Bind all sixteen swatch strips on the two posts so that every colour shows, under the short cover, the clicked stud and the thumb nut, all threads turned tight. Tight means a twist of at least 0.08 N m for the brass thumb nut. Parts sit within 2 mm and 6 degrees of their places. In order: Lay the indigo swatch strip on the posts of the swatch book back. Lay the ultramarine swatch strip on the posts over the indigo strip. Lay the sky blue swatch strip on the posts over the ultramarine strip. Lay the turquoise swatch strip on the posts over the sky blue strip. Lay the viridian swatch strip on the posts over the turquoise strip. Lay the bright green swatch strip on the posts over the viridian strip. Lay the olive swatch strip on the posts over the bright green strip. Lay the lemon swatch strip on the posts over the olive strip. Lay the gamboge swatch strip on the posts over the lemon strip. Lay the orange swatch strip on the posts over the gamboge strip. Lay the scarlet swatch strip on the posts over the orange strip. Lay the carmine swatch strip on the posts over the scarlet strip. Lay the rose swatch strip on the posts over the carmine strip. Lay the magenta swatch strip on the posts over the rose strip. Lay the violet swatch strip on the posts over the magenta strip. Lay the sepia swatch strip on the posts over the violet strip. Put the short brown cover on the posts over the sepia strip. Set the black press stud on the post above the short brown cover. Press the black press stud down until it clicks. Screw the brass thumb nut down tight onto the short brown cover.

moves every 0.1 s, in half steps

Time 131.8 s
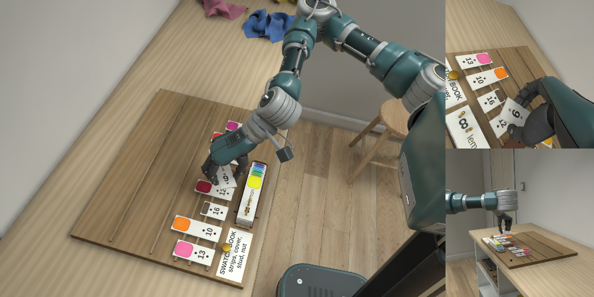C549 R515674380500600501402500481035t515522624i523571625m506572625r490543556l478542551e564615463

R566486441501562502500e423492413
R559506446502558499500e426496406
R544520459502548499500e441508419
R527528476502534499500e463516445
R512524490502518499500
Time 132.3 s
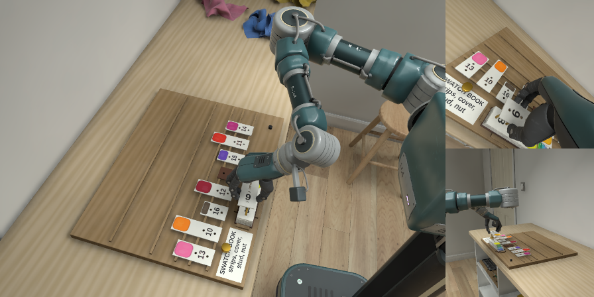C549 R527676369499600501403499525035t515522624i523571625m506572625r490543555l478542551e549616444

R506516498
hold
hold
hold
hold
R502502496
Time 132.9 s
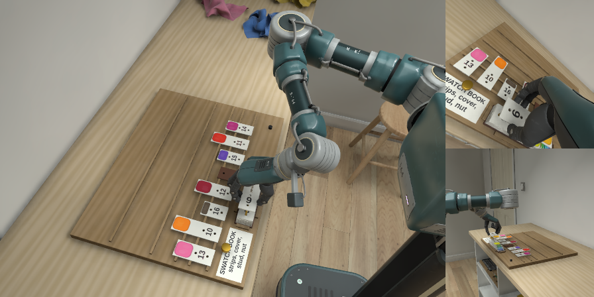C549 R528678369500600502404499527035t515522624i523571625m506572625r490543555l478542551e548617442

R502506496
R502510496
R503510497
R503512497
R503512497
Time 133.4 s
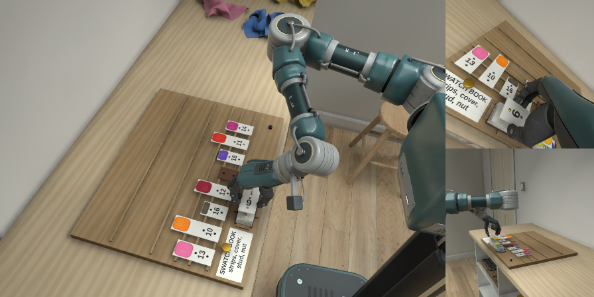C549 R528681368500600502404499527035t515522624i523571625m506572625r490543555l478542551e548619442

R500512497
R502512499
R503512497
R503510497
R500510497
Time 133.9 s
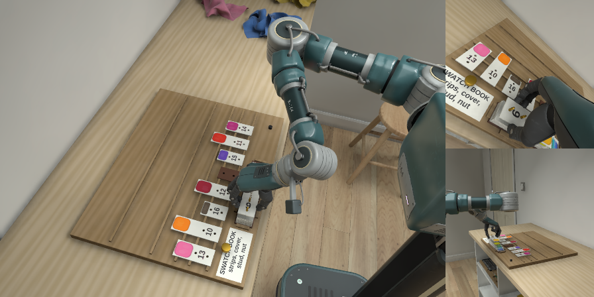C549 R528684368500600502404499527035t515522624i523571625m506572625r490543555l478542551e548621442

R502512499
R502512499
R503512497
R503512497
R503508497
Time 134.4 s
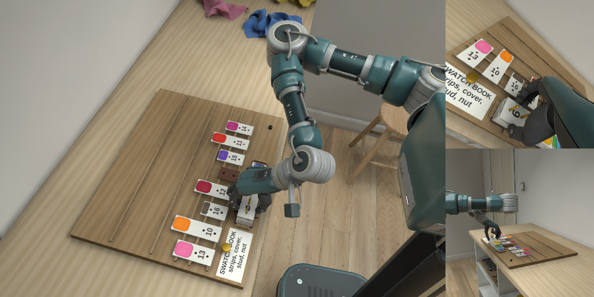C549 R528687368500600502404499527035t515522624i523571625m506572625r490543555l478542551e547623441

hold
hold
R500500497t500511498i499494499m500495498
R500502497t500503500i500499500m500499500
Rt500499500i500501500m500501500
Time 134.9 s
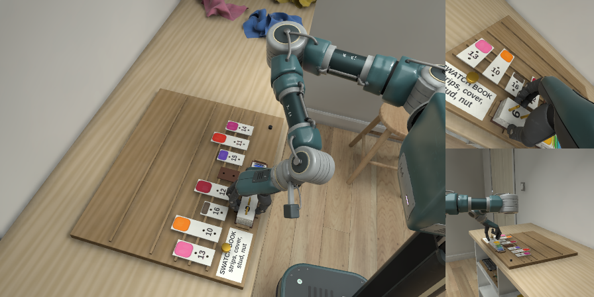C549 R528688368500600502404499527037t515520624i523572625m506572625r490543555l478542551e547623441

R502502499t500499500i500502500m500501500
R502500499t500498500i500502500m500502500
R502496499i500502500m500502500
R503488497i500501500
R503478497500496500500i500501500r500499502l500499501e502480506
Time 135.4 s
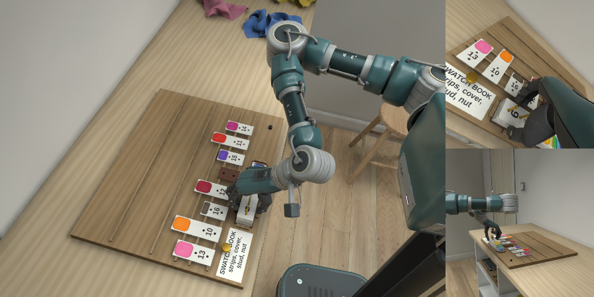C549 R528687368500600502404499527041t515519625i523575625m506575625r490543555l478542551e548623442

R503464497500484500500r500498506l500498505e508464516
R500454497500470500500r500498504l500499504
R492450494500454500500r500499507l501499506
R486454489499444498500r500499505
R474468480499440498500r500499505l501499504
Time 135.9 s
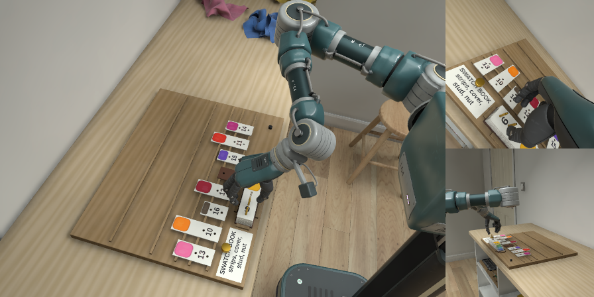C549 R527676367500600502400500498042t515518625i523575625m506575625r490541564l479539557e552614449

R464482475498438501500r500500502l500500502
R458492470498438501500r500500501e518488522
R458498470498440501500e511488514
R458504470499440498500
R459512472499438498500
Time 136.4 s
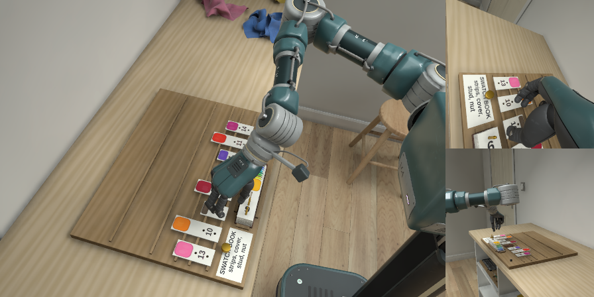C549 R516674361499600501415500447042t515518625i523575625m506575625r490540566l478539559e556610453

R461520475498438501500
R467530475498438501500
R472538479498440501500
R476542483500440500500
R483546486498448501500
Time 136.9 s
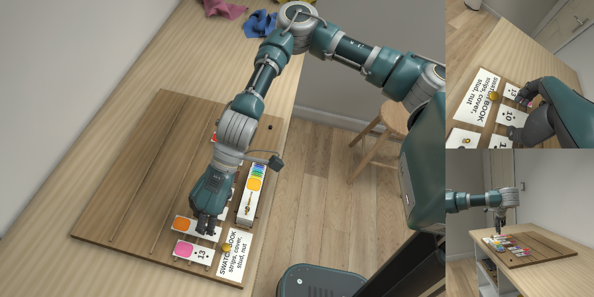C549 R507683355499600501459500409042t515518625i523575625m506575625r490540566l478539559e552614449

R488544489497458500500
R496536493500474500500
R500522497
hold
hold
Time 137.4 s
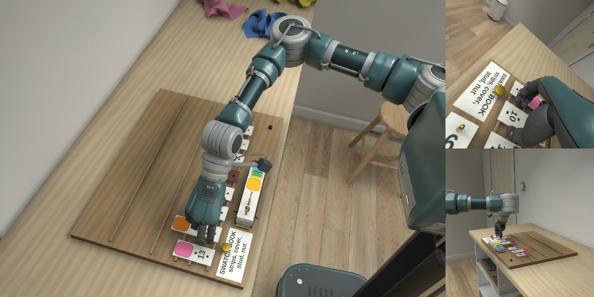C549 R506689355499600500474500404042t515518625i523575625m506575625r490540566l478539559e551622447

hold
R500510497
R500520497
R502524499
R502516499
R503508497
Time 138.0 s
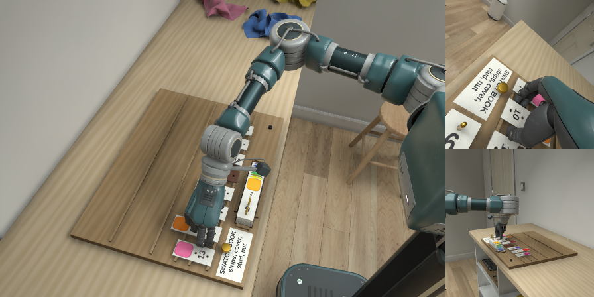C549 R506693355500600500473500404042t515518625i523575625m506575625r490540566l478539559e551624446

hold
Rm500501500
hold
Rt500503500i500498500m500498500
Rt500505500i500495500m500495500
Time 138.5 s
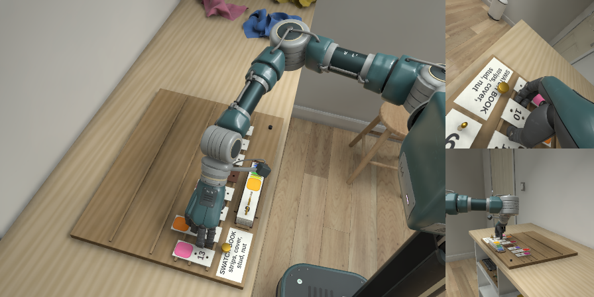C549 R506693355499600500473500404043t515518624i523575625m506576625r490540566l478539559e550624446

hold
Rt500506500i500495500m500495500
Rt501504499i500499500m500499500
Rt501511498i500497499m500497499r500500498l501500499
Rt502518496i499494498m500494498r500500497l501500497
Rt502519496i499492498m500493497
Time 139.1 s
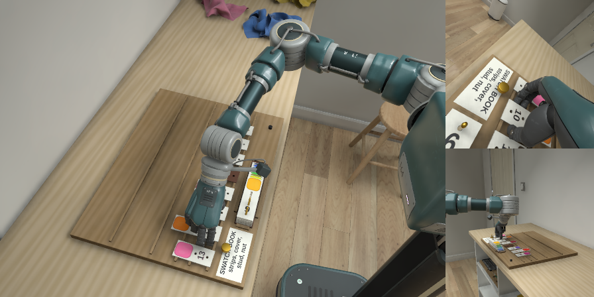C549 R506693355499600500473500404036t515521624i524571625m506572625r490540564l479539558e550624446

Ri499491498m500492497r500500497l501500497
R502492499t501518496r500500497e499494498
R502480499500504500500l500500498e501482504
R503466497498516501500r500500497l500500498e502470506
R504458499498530501500e505460509
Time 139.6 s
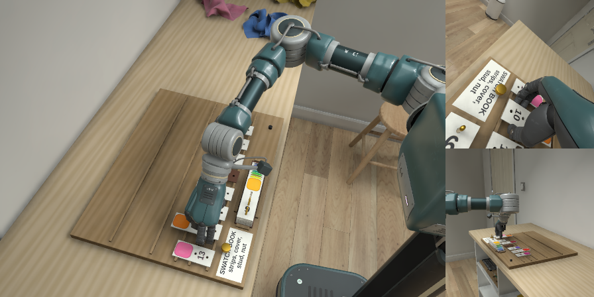C549 R506690355500600500469500405035t515521624i524571625m506571625r490540560l479539554e551621447

R507452502500544500500r500501497l500501498
R513456503503556500500
R518458506501560502500
R522460508500562500500r499501499l500501499
R526466513500562500500
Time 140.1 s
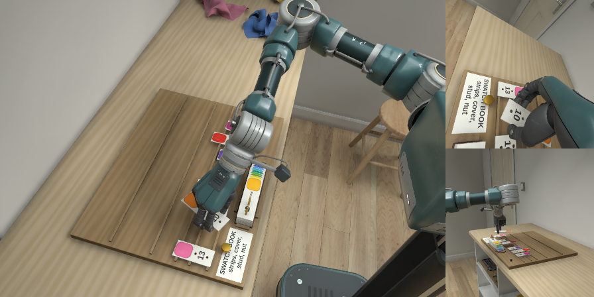C549 R508680356498600500434499425035t515521624i524571625m506571625r490541557l479540552e553611450

R530470514500562500500
R534476516500562500500r500501499l500501499e499492496
R536484519502564499500e494488489
R539492520502562499500
R539496520502562499500
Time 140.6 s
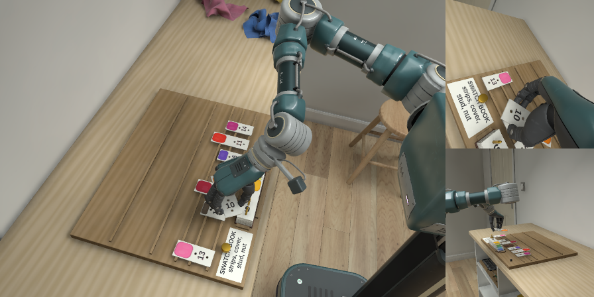C549 R517674362499600501403499476035t515521624i524571625m506571625r490542556l478542551e552609448

R542500520502562499500
R541504521502560499500e481504467
R538512518502552499500e482508471
R534518516502540499500e486512473
R523522509502524499500
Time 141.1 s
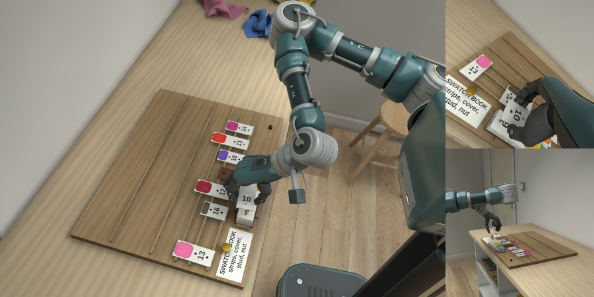C549 R526675366499600501402499520035t515521624i524571625m506571625r490542556l478542551e548611442

R510518502502512499500
R503510497
R500502497502500499500
hold
hold
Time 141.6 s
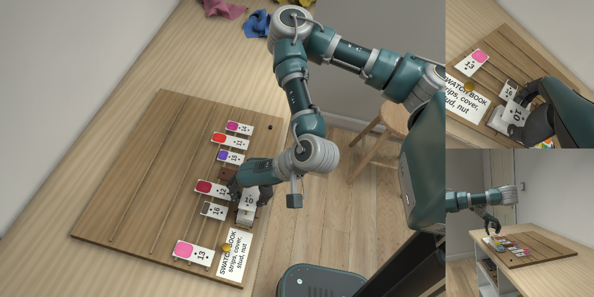C549 R527678368500600501404500527035t515521624i524571625m506571625r490542556l478542551e547613441

R503500497
R503504497
R503506497500502500500
R503510497
R502512496
R502512496
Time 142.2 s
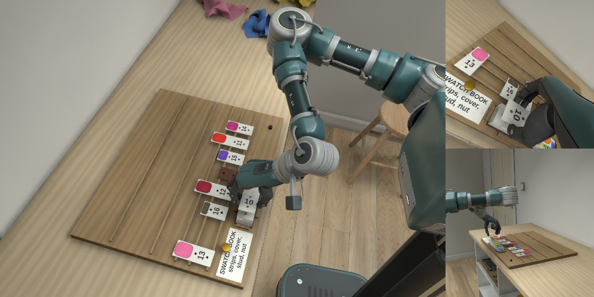C549 R528680368500600501404500528035t515521624i524571625m506571625r490542556l478542551e547614440

R502512499
R502512499
R502512499
R503510497
R503510497
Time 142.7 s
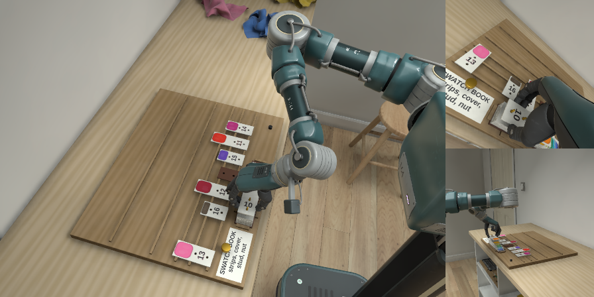C549 R528683368500600501404500528035t515521624i524571625m506571625r490542556l478542551e547616440

R503512497
R500512497
R500512497
R502510499
R503506497
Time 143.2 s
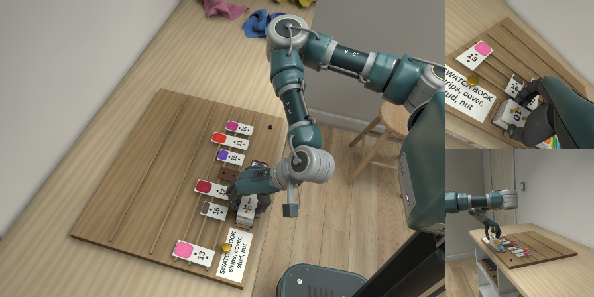C549 R528686367500600501404500528035t515521624i524571625m506571625r490542556l478542551e546618440

R503502497498500501500
hold
hold
hold
R500500497t501513498i500494499m500494499r500501500
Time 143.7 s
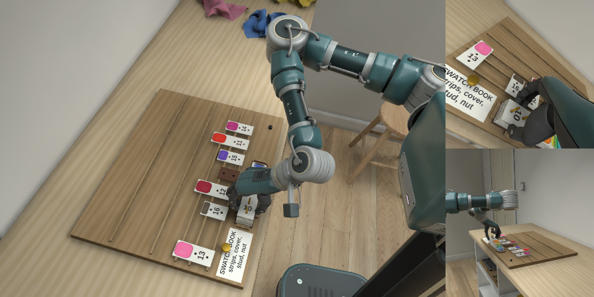C549 R528686367500600501404499528035t515521624i524571625m506571625r490542556l478542551e547619440

R500502497t500505500i500498500m500498500
Rt500499500i500501500m500501500r500499500
R503502497t500499500i500501500r500499500
Rt500498500i500502500m500502500
R503498497i500502500m500502500
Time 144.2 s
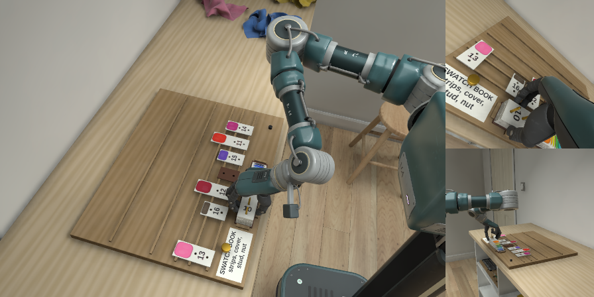C549 R528687367500600501404500528039t514519625i524573625m507573625r490542556l478542551e547619440

R503488497
R502476499500496500500r500499502l500499501
R501458502500484500500i500501500m500501500r500497503l501497503e513464523
R501444507500470500500r500499506l500499504e527450545
R499446534500454500500l500499503e558454584
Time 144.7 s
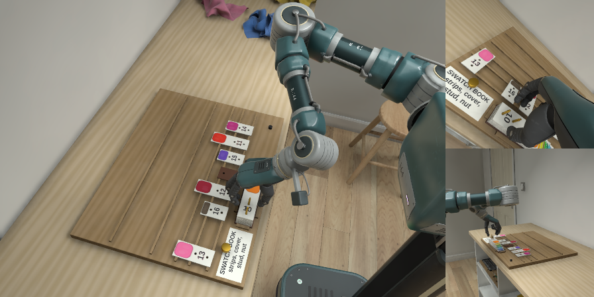C549 R528678368500600501401500514042t514518625i524575625m507575625r490540561l478540554e549613444

R499462562500444500500i500501500r500500503e593468620
R499486584500438500500r500500502l500500503e620486631
R498504589500438500500r500500502e633500621
R498516589500438500500r500500502e635506602
R496518586500438500500r500500502l501500502
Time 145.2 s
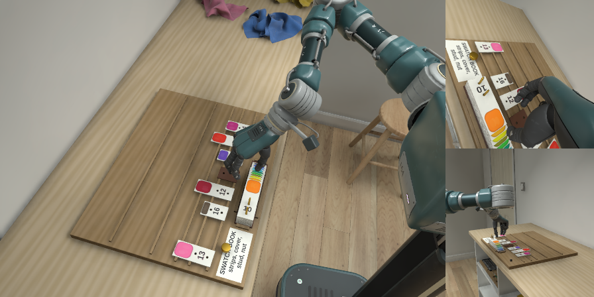C549 R527676388500600501406500467043t514518625i524576625m507575625r490540564l478540558e578609472

R496518581500442500500r500500502l501499502
R497516575498448501500e586494536
R497514569498450501500
R496514568500452503500
R496516568501452502500e541528515
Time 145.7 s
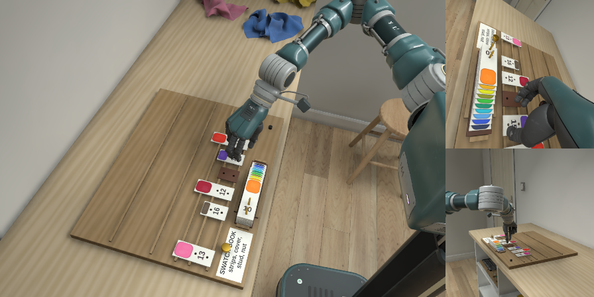C549 R526681410499600500433499425043t514518625i524576625m507575625r490540566l479539559e598609481

R497518572502448499500e531540513
R498518577502444499500
R499524565500448500500
R500532547498454501500
R502530524500470500500
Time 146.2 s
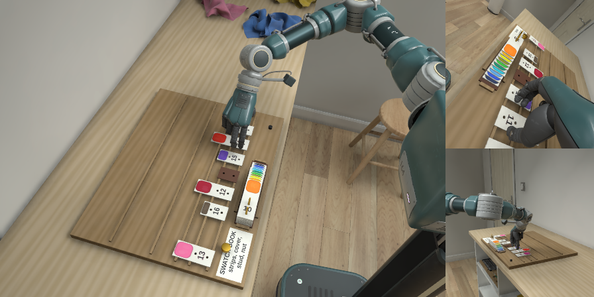C549 R525687425499600500467499406043t514518625i524576625m507575625r490540566l479539559e601616483

R502522509500484500500
R503510500
hold
hold
R502510496501500502500
R503520497
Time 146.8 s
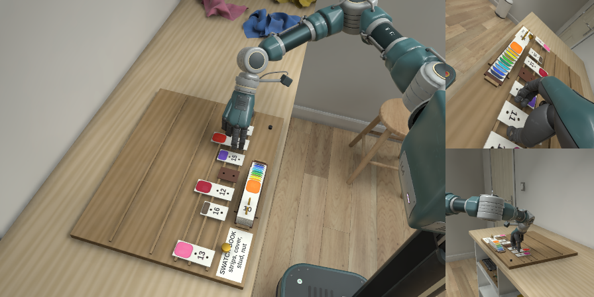C549 R525690427499600500474499403043t514518625i524576625m507575625r490540566l479539559e600618482

R503522497
R502514499
R500506497
hold
hold
Rt500504500i500497500m500497500
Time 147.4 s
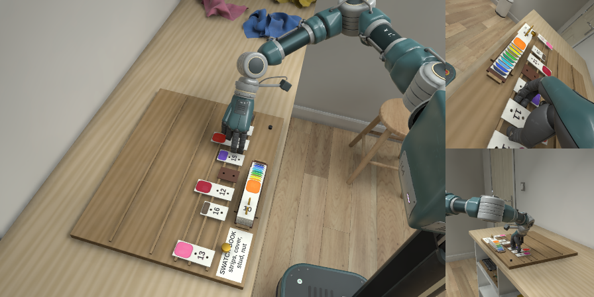C549 R525693427499600500474500403043t515518625i524576625m507575625r490540566l479539559e599619482

Rt500506500i500495500m500495500
hold
Rt500501499i500495500m500498500
Rt501506499i499499500
Rt501513497i499496499m500495498r500501498l500500498
Rt502520496i499494498m499493497r500500497
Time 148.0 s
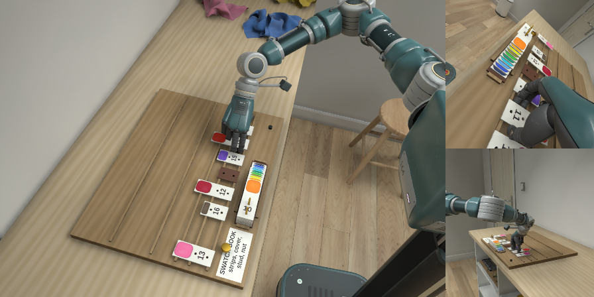C549 R525693427499600500474500403037t515520624i524572625m507572625r490540566l479539559e599619482

Ri499492498m499492497l501500497
Rr500500497
R503490497m500492498r500500497l501501498
R502478496500504500500t501518496r500500497l500500498
R501458492500516500500r500500497l500500498
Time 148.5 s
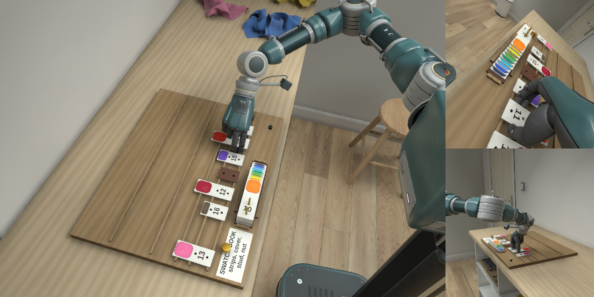C549 R525692427499600500473500404035t515522624i523572625m506572625r490540561l479540555e600618482

R502446480501530502500
R504452458501544502500t501517496r500501497l500501498
R505466434500554500500e504474499
R505478424500554500500
R504482422500552500500r499501499l500501498
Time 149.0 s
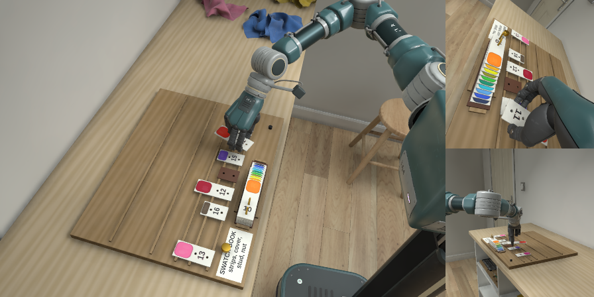C549 R526682416499600501440500420035t515522624i523572625m506572625r491541558l479540553e602613483

R506488425500550500500
R505488427500552500500
R506488425500552500500r500501499
R504486419500556500500
R503486415500560503500
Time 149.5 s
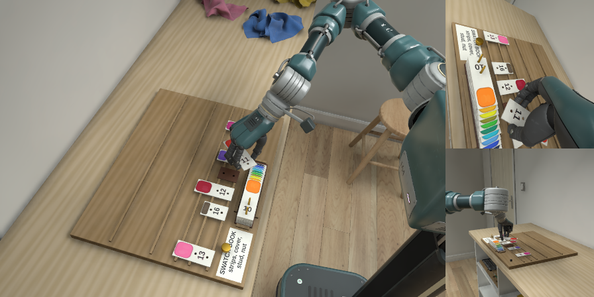C549 R527679399500600501413500450035t515522624i523572625m506572625r490542556l478541551e588611478

R502484411500562503500
R503484409500564503500
R505484411500564500500e372496391
R506488415500560500500e385496375
R505498427501552502500
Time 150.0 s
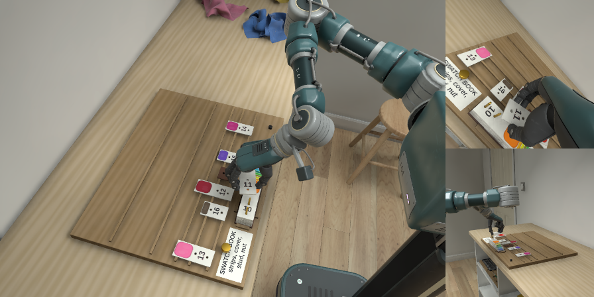C549 R527675375499600501400499507035t515522624i523572625m506572625r490542556l478541551e556612454

R506508444501542502500
R503514469500526500500
R503514487
hold
R502502499
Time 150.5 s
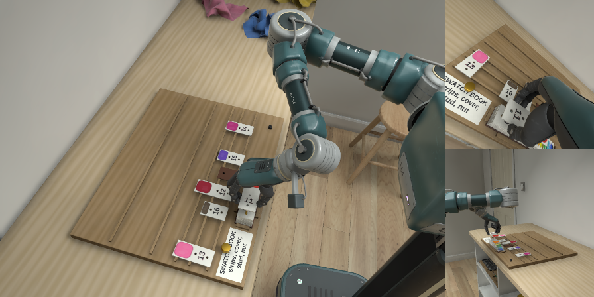C549 R528678367499600501404499527035t515522624i523572625m506572625r490542556l478541551e547615441

hold
hold
R503502497t500517496r500501499l500501500
R503504497
R503508497
R502510496
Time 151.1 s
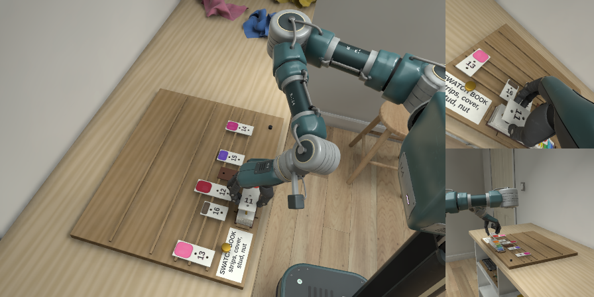C549 R528679367499600501404499526035t514522624i523572625m506572625r490543556l478542551e547616441

R502512496
R502512499
R502512499
R502512499
R503512497
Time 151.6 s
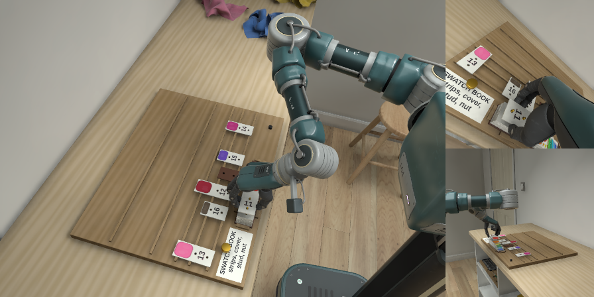C549 R528682367499600501404499526035t514522624i523572625m506572625r490543556l478542551e547618441

R500512497
R500512497
R503512497
R503512497
hold
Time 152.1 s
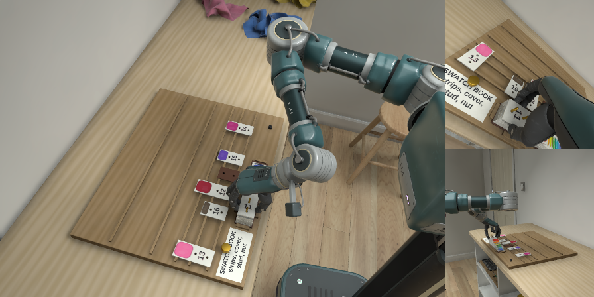C549 R528685367499600501404499526035t514522624i523572625m506572625r490543556l478542551e547620441

hold
hold
R502500499t501510498i500495499m500494498
R502502499t500502500i500499500m500499500e500492500
Rt500499500i500501500m500501500e500494500
R500502497t500499500i500502500m500502500
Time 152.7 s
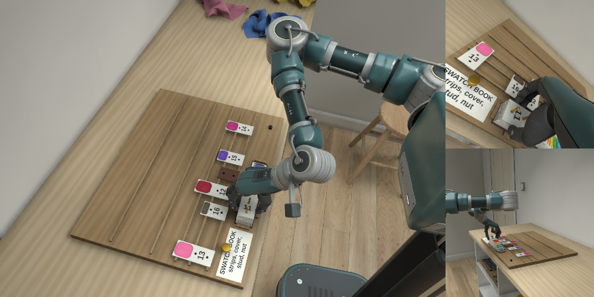C549 R528686367499600501404499526038t513520624i524573625m506573625r490543556l478542551e547620440

Rt500499500i500502500m500502500
R502496499t500499500i500502500m500502500
R503488497502498499500t500499500
R502478499502494499500
R502466499500484500500t501499500r500498504l500498503
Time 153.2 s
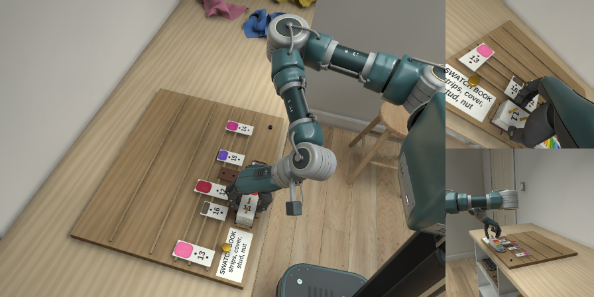C549 R528683367500600502403499524042t513519624i524575625m507576625r490543556l478542551e547619441

R500456500500470500500l501497505
R492454506500450500500r500498507l500499503
R484462515500436500500l501499505e557462580
R477476526498430501500t501500500r500500504e571472587
R474490532497428500500r500500502l501499504
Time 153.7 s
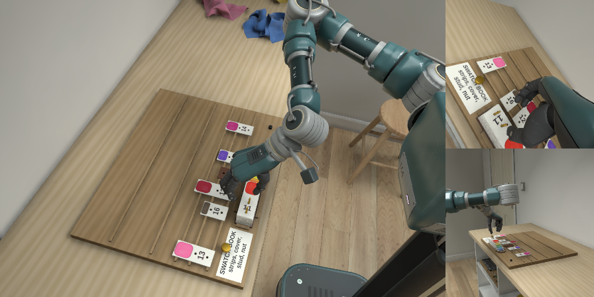C549 R524674371499600502403499475042t515518624i524575625m507576625r490541564l479539558e558610456

R471506534499426498500r500500502
R470516533499426498500r500500502
R473522527500430500500e538492531
R478526523498432501500e523482515
R481530521498436501500e508486504
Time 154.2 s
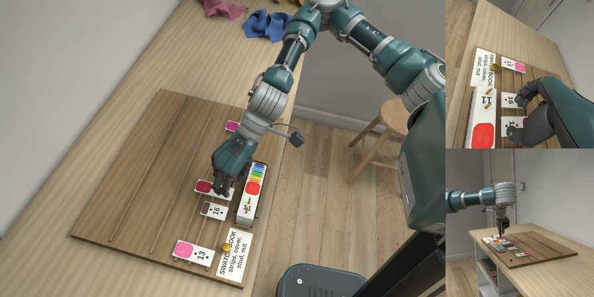C549 R517679379499600501436500423042t515518624i524575625m507576625r490541566l479539559e570608467

R481530521498440501500e501510502
R484532518500444500500e497544503
R489538514500450500500
R494538508500462500500
R498530501500478500500
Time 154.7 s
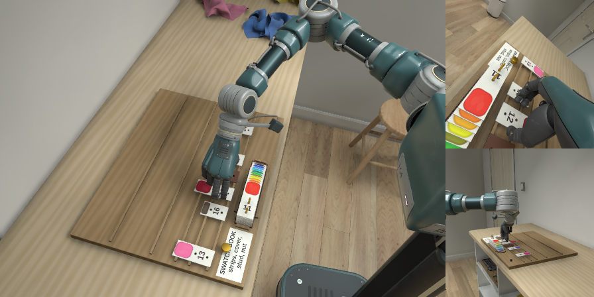C549 R514687383499600500470500405042t515518624i524575625m507576625r490541566l479539559e569616467

R502516499
R503506497
hold
hold
hold
R500508497
